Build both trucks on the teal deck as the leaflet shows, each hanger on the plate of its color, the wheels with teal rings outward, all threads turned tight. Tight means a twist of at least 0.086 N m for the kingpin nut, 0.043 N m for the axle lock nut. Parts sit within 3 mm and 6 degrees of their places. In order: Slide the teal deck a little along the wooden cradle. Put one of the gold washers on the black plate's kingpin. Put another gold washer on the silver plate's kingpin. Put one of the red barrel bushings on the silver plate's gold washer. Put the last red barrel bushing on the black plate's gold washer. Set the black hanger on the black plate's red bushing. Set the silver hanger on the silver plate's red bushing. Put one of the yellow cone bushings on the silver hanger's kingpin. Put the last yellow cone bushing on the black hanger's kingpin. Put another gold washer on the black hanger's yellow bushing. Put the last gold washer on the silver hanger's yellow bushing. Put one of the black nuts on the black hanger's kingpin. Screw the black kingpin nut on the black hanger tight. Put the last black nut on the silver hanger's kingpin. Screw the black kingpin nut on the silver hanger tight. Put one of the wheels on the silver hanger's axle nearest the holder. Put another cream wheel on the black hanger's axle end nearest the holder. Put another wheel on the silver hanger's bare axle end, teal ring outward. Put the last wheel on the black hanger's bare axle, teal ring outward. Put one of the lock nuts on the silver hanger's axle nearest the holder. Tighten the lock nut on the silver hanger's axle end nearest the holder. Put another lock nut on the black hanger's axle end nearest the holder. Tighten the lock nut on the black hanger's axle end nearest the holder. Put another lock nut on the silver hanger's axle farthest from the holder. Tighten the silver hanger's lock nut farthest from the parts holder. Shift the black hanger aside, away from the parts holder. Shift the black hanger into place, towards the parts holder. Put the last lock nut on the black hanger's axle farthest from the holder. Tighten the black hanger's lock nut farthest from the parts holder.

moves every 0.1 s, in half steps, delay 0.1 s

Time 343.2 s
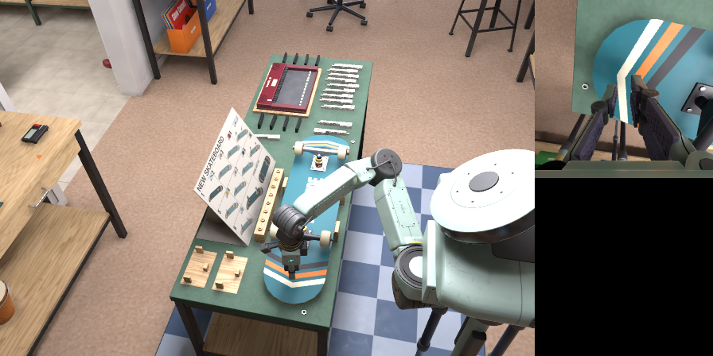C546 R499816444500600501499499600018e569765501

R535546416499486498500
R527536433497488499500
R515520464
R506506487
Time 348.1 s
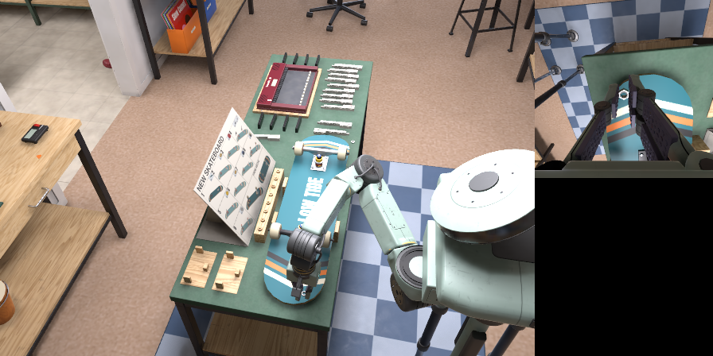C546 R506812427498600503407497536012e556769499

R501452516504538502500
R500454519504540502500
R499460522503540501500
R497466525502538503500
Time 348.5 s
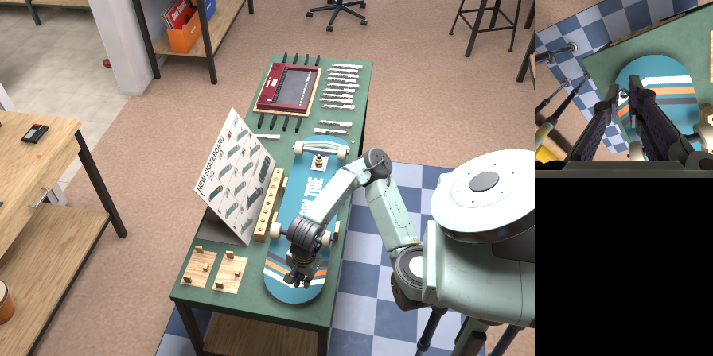C546 R506802430498600506420495560012e561759497

R498478527502532503500
R501488528502526503500
R500496519503514501500
hold
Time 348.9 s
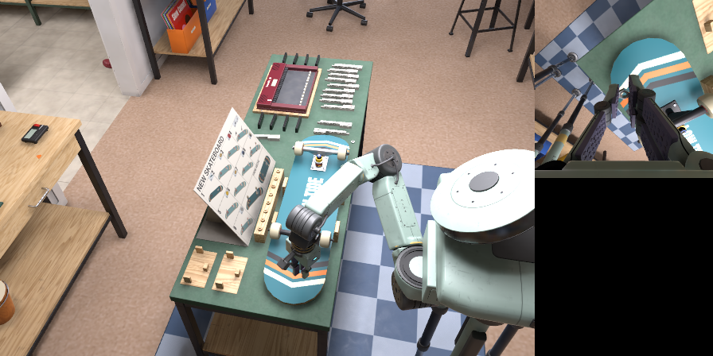C546 R506797436497600508435492576012e567755496

hold
R499500498500500500500
hold
B501497500
B503493500
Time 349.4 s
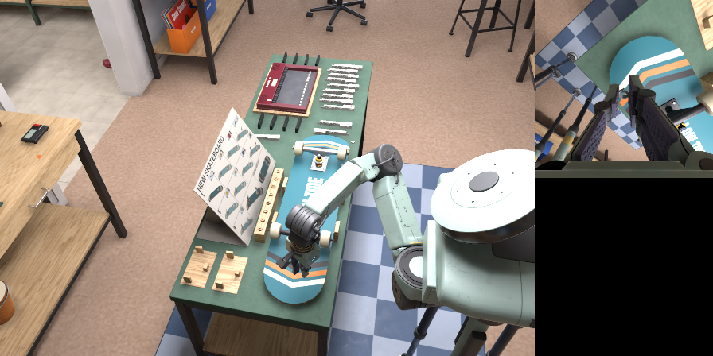C546 R506797436498600508436492576012e567754496

R501502502 B504489500
B506484500
B508480500
B510475500
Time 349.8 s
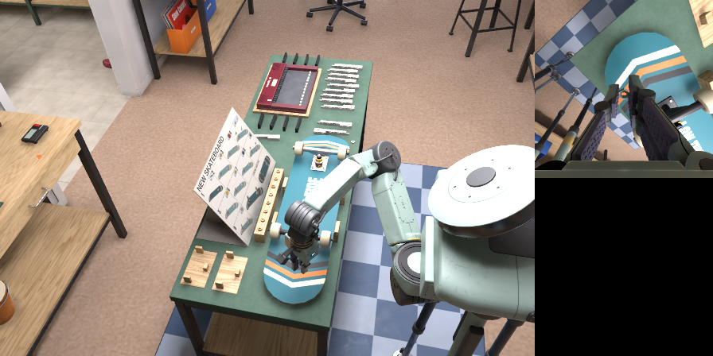C546 R505798440498600508436492576012e567755501

B511471500
B512467500
B514464500
B515462500
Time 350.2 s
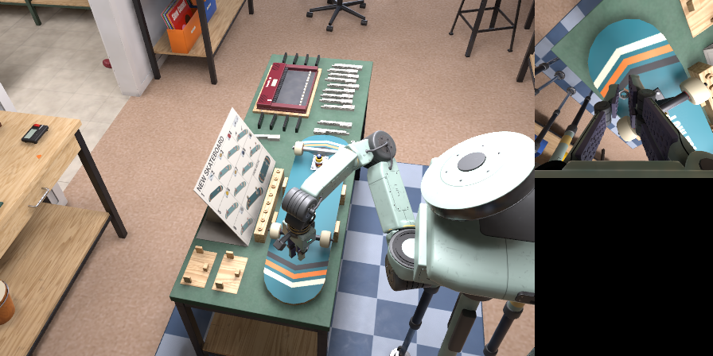C546 R504797453498600508436492576012e565755513

B516460500
B516458500
B517456500
B518455500
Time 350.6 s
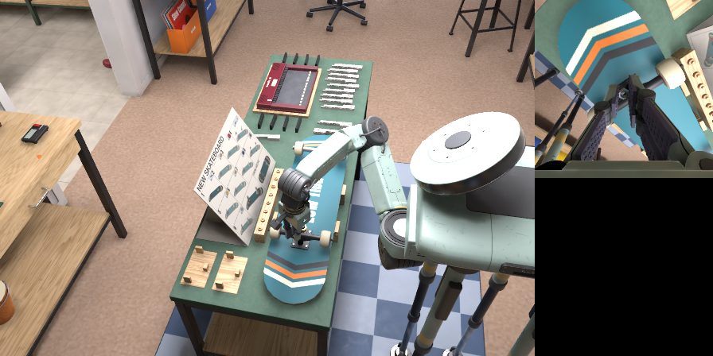C546 R501798470498600508436492576012e563755531

B518455500
B518454500
B517454500
B517456500
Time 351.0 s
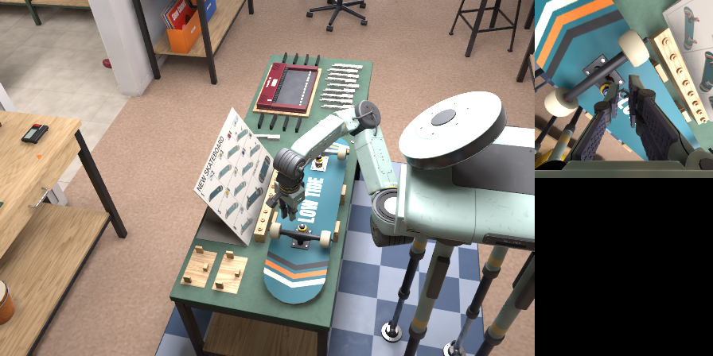C546 R498798491498600508436492576012e560755551

B517457500
B516460500
B515462500
B514464500
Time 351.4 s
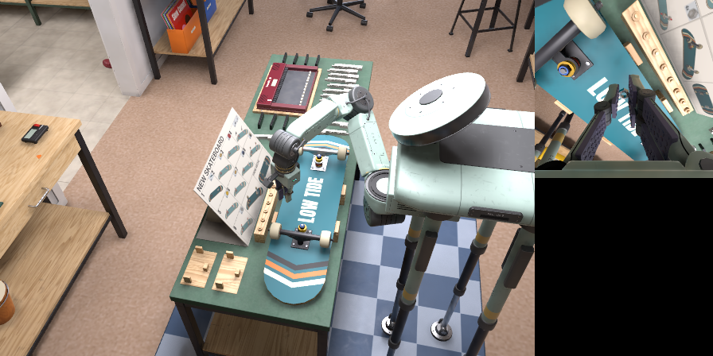C546 R496798510498600508436492576012e557755570

B512468500
B511472500
B510475500
B508479500
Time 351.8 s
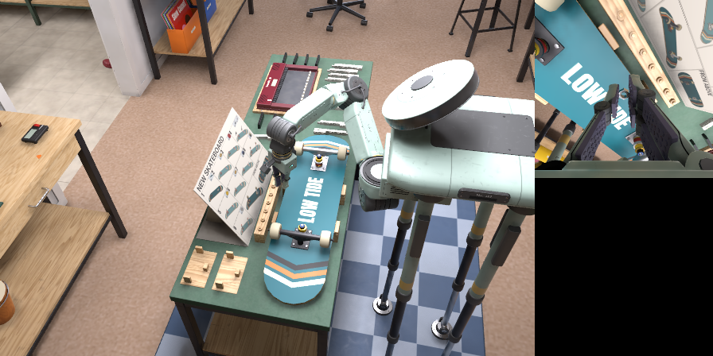C546 R494798524498600508436492576012e555755584

B506484500
B504489500
B502494500
hold
